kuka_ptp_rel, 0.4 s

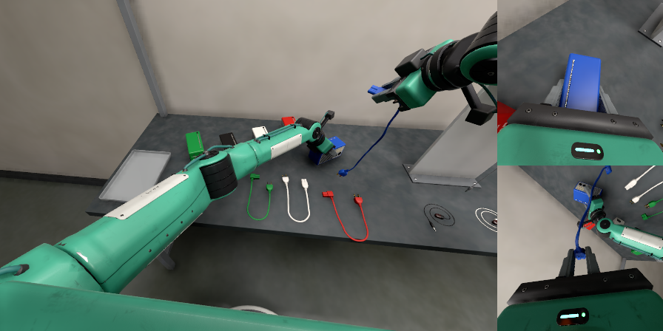R joints 92 60 -66 124 69 -81 8, 588 -248 387, 71 16 -68, -61 62 -50, 21. L joints 68 -16 -72 32 73 -40 -19, 777 -253 45, 38 -60 -70, -84 -54 0, 60. Torso joints 621. Camera 135 6 611, 67 7 -74, 11 -99 0

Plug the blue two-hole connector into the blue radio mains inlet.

R: GRIP(0.0)
L: GRIP(49.6)
